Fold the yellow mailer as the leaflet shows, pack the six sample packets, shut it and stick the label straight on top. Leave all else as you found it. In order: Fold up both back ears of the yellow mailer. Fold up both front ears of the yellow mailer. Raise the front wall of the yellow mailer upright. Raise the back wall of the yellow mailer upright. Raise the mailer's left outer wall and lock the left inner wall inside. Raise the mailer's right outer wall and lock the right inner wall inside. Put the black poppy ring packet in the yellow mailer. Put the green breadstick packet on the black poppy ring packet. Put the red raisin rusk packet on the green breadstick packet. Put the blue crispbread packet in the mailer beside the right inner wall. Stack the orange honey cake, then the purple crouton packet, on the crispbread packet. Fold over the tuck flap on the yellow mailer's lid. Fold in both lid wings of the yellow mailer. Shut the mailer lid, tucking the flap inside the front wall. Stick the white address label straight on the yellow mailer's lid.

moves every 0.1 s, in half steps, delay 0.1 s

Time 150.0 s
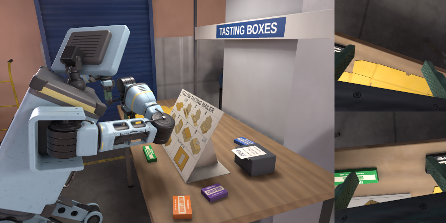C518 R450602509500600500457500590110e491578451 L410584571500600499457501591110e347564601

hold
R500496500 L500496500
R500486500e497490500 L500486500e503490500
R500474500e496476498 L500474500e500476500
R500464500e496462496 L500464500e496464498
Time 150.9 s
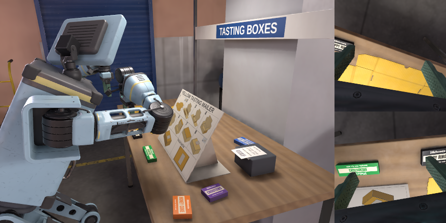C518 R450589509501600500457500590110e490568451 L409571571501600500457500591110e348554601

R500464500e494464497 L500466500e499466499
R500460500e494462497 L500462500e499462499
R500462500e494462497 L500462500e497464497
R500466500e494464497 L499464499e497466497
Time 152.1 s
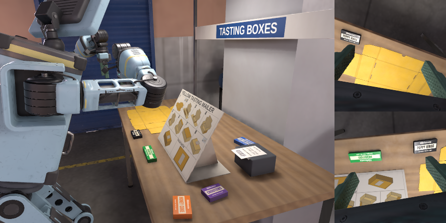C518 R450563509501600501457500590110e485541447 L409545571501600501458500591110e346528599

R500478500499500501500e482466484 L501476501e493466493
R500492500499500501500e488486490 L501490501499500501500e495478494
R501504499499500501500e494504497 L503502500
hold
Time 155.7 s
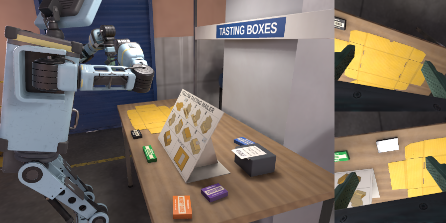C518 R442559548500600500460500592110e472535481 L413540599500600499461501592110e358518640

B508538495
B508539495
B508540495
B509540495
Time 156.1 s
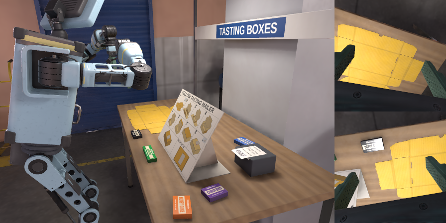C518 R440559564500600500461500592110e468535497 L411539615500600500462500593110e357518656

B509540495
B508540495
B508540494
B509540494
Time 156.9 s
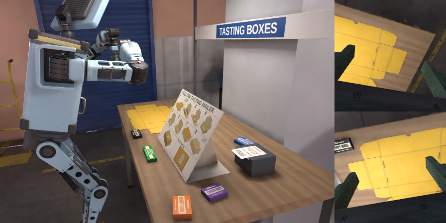C518 R435559597500600500464500593110e462535528 L408540648500600499465501594110e355518692

B508536495
B507535496
B507534496
B507533496
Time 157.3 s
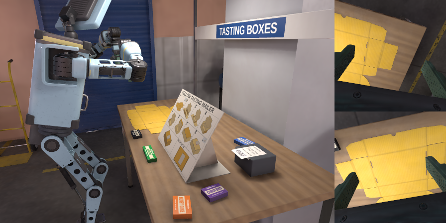C518 R433560611500600500466500594110e459535543 L408540663500600499467501594110e355518708

L500500500 B507532496
B506530496
B506528496
B505526497
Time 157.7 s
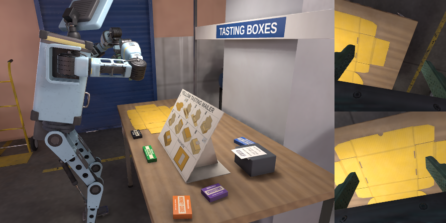C518 R432559623500600500467500594110e457535556 L407540675500600499468501595110e354518722

B505524497
B505522497
B504520497
B503518498
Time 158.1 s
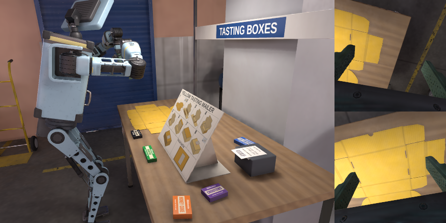C518 R431559634500600500468500595110e455535566 L406540686500600499469501595110e355518732

B503515498
B503513498
B502511499
B502508499
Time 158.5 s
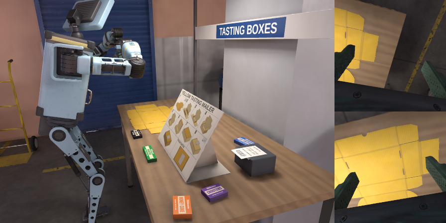C518 R431559639500600500468500595110e454535572 L406540692500600499469501595110e355518739

B501505499
B501503500
hold
hold
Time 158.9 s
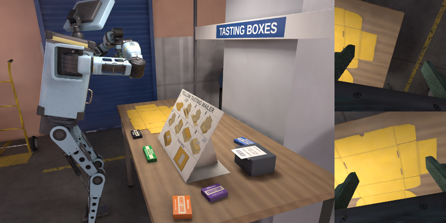C518 R430559642500600500468500595110e454535574 L406540694500600499469501595110e354518742

hold
hold
R530518474499500499486e520484457 L507502449471486510494e511492498
R562536447497500500472e536466416 L517502399446470521488e526498495
R583540433497500500500e535456401 L525490378434460529500e537508493
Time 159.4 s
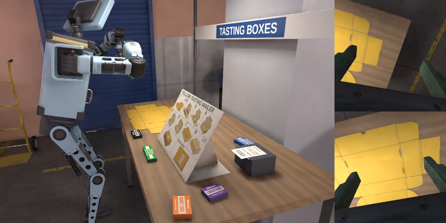C518 R435562638501600499468501595098e455533571 L407540688496599485462512592099e355517742

R581538434499500499477e525458407 L526478379434456535495e538518491
R575536437499500499500e517478416 L527460389435454542500e537518490
R575540437497500500486e508504424 L533448395435452550494e537520490
R578540437497500500500 L544436404438450556500
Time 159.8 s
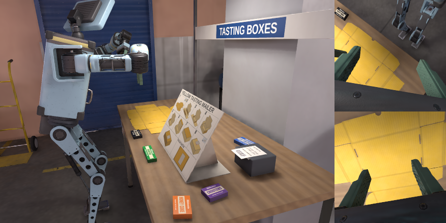C518 R450570626501600498468503595068e461526551 L412535665484582444433533567093e364520740

R580540436497502500486 L556428414439450560494
R577540436 L567424431441452566500
R575540437499500499485 L575422446443454570494
R577542439497500497500 L585426461446456573500e529520487
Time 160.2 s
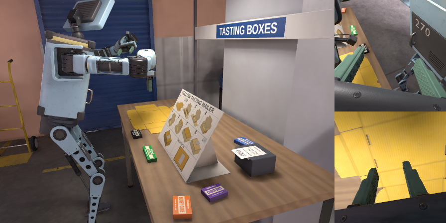C518 R467578612501600496469504595041e462530537 L423520647484541410404516525081e372524737

R575544440496500498485 L595430476445460576495e526516487
R575546440 L606440490448462579500
R575546440497500497488 L610450500450466581490
R572552440e495512474 L614466513450468581500
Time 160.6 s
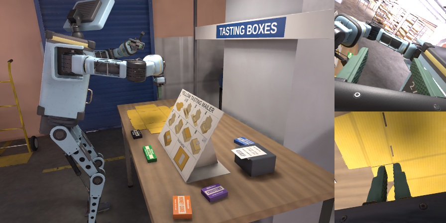C518 R485589597502600494469506595005e460533528 L446505642505495400410457498063e378528734

R571552441499500499500e496510481 L615478523451470579500
R570556443497500500500 L614492530452472578500
R567560445496500498500 L612506534452474578492
R564568445 L611524539451476576500
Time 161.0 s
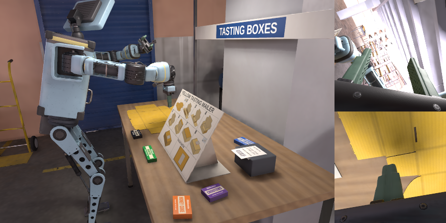C518 R499599586502600492469508595000e459536524 L468501646532474409443418503060e383532731

R557564452 L605532544457476571500
R535542470499500499500 L598542551474464554500
R512514492 L587542561493452537495
L574544570503446527500
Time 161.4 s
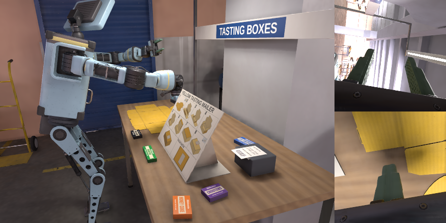C518 R511612576502600490469510594000e458542525 L490508655563473427485404522052e386534728

L566546578508446526500
R500500500 L557550584508446526500
L550550591508446526492
L535552596506446527500e500482503
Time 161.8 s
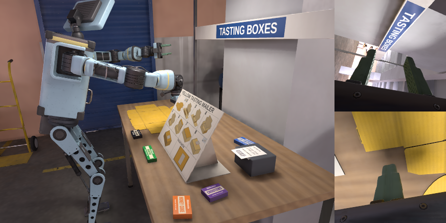C518 R511612576503599490469510594000e458542525 L506519673591493460499401514041e386530729

L524554595503448530500e501488501
L518576571483458535500e509498495
L517594547461466540490e516506488
L512606533452468542500
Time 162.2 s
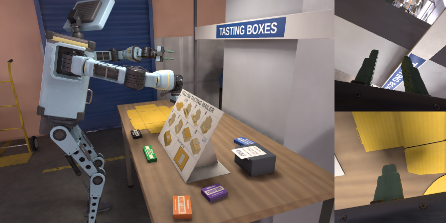C518 R511612576503599490469510594000e459542525 L511533691598515492517404523032e386528729

L502610528451468544500
L491608525453466544500
L482608522456464544495
L475606518459462541500e516514485
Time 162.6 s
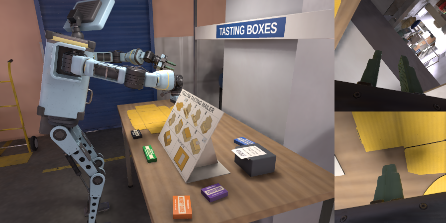C518 R511612576503599490469510594000e458542525 L510557697589546505534428561024e390531726

L468606516461460543495
L457602513465458544500
L447600511466454546494
L440594507469452546500
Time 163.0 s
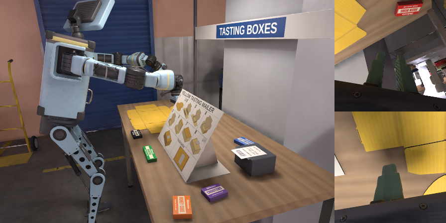C518 R511612576503599490469510594000e458542525 L503577700570571511531456585019e393535723

L432588504470448547495
L422582499475446549500e516514482
L414576496477442552494e518512481
L406564487481436553500
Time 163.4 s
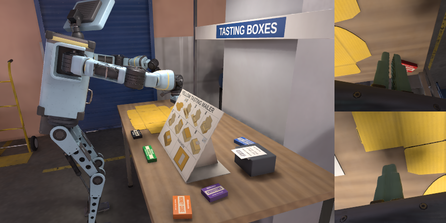C518 R511612576503599490469510594000e458542525 L486598700530594514501485599000e396540719

L407554483484438550500
L442548488492462532500
L479544498497486514500
L497528500
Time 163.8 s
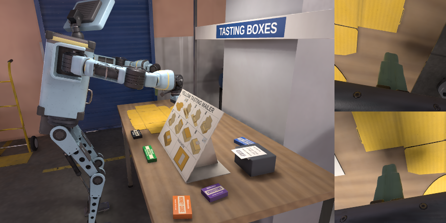C518 R511612576503599490469510594000e459542525 L471610698497599510469490595000e399544715

hold
hold
hold
R508524503 L508524503
R515548508 L515548505
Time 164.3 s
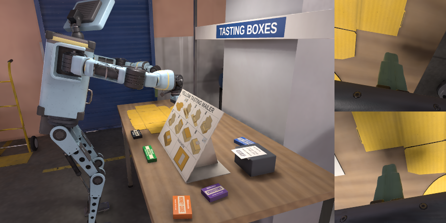C518 R511612576503599490469510594000e459542525 L471612698496599510469490595000e399546714

R518560510 L517562506
R520552509 L517554506
R511538506 L508540503
R503526503 L503524500
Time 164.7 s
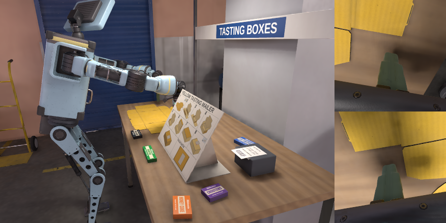C518 R514623578503599490469510594000e458547532 L474623699496599510469490595000e402551708

R498516504 L501516499
R497514506 L502514496
R500512503e500498506 L502512496
R500512500 L501512499
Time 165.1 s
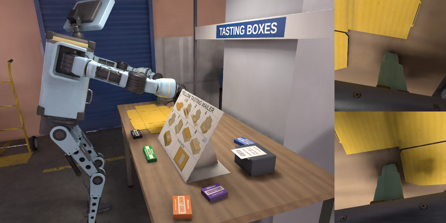C518 R514627579503599490468510594000e458549535 L474628698496599510469490595000e403553706

R501508499
hold
hold
R498504504
R497502514
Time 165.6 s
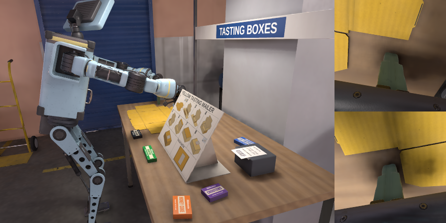C518 R514628579503599490469510594000e458549536 L474629698497599510469490595000e403553705

R494502525
R490502537
R488502539
R489502538
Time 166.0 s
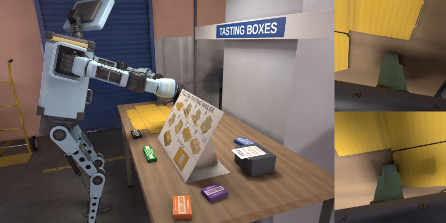C518 R514628581503599490469511594000e458549538 L474629698496599510469490595000e403553705

R489502538
R489502535
R492502524
hold
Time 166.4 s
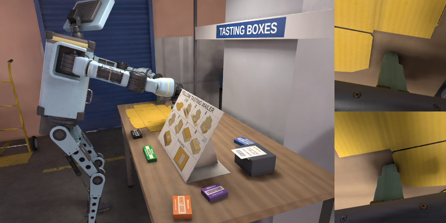C518 R511628590503599490469511594000e458550543 L474629698496599510469490595000e403553705

hold
hold
R498504504500498500500 L499506482501496499500
R498506507500496500500 L498506466e503500494
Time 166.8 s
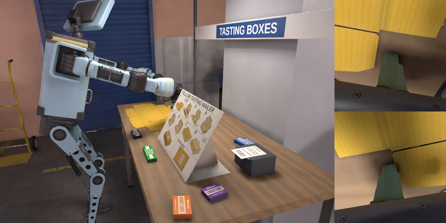C518 R511628591503599490469511594000e458550544 L474629698496599510469489594000e403553705

L498506469497498500500e503498494
R500504506 L499504482e503500497
R500492506 L500494492
R498480507 L499480490
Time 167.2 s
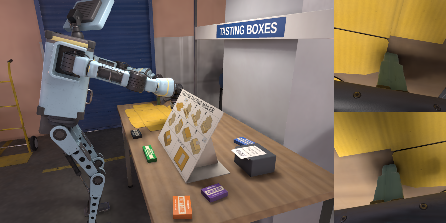C518 R511628591503599489467511594000e457550544 L474628694496599510467489594000e403552704

R500468508 L503468489
R497466511 L505464487499500499500
R494468514 L506468483
R495474510504498502500 L503474486497500500500
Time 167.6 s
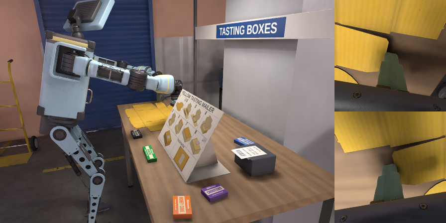C518 R510622592504599489467511594000e458548543 L474622693497599511467489594000e403550706

R506498486513500505500 L495498510487500495500
R514522462522500506500 L486524535479500492500
R512540466524500508500e494518462 L488540534476500492500
R503540494520500506500 L498540507480500494500
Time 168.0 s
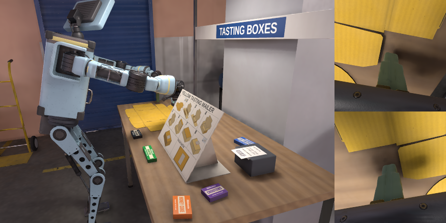C518 R512623588500600500467500594000e458548537 L473624697500600501466499594000e400551710

R495528515513500505500 L506528486487500495500
R492508524510500505500 L511508476490500495500
R492492521521500508500 L508494476479500492500
R492486515535500511500 L503486483464500488500
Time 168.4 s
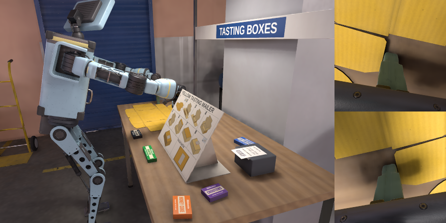C518 R511627591496599511467489594000e457551537 L474628694504599490467511594000e398555711

R492474518536500512500 L506474480464502488500
R491464528529500511500 L509464472471502489500e487498515
R486462541520500506500 L514462459480500491500
R482466550511498503500 L516466450490500495500
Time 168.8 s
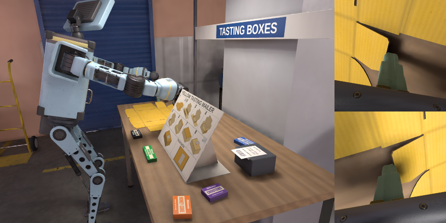C518 R510621593489594533469465589000e456552531 L475621691512594467468535588000e393556715

R478474559504498502500 L519474441
R486476549496500498500 L518476452504500502500
R484480550483500494500 L518480450517500506500
R480492555471500489500 L519492444529500511500
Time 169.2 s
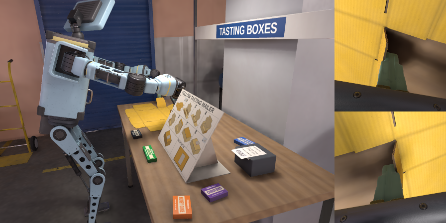C518 R506615604488594532468466588000e457551533 L479616681512594467469535588000e396554713

R477512563468500489500e506480579 L523512437531500512500
R478534564469500491500 L525534436529500511500
R483558552471502489500 L518556450529500511500
R488566534472500491500 L512566466528500509500
